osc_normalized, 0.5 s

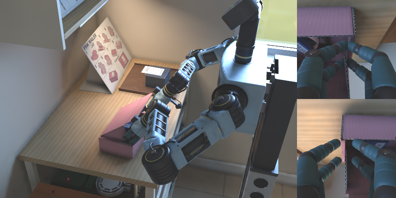R 409 -68 109, 54 -3 -84, 3 100 -2, 18, tips 19 -17 131, 19 17 131, -19 17 131, -19 -17 131. L 447 142 100, 57 -3 -82, 8 100 2, 0, tips 18 6 128, 19 -3 127, -19 -7 128, -19 5 130. Base. Camera 70 1157 1062, 23 -79 -58, -96 -29 1

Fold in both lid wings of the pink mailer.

[-0.061, -0.469, 0.226, 0.002, 0.270, 0.031, 0.67, 0.000, 0.000, 0.000, 0.000, 0.000, 0.000, 0.000, 0.000, 0.000, 0.000, 0.000, 0.000, 0.000, -0.003, 0.000, 0.000, 0.000, 0.000, 1.00, 0.002, 0.171, 0.109, 0.000, -0.224, 0.190, 0.000, -0.221, 0.187, 0.000, 0.212, 0.194, 0.000, 0.000, 0.000]
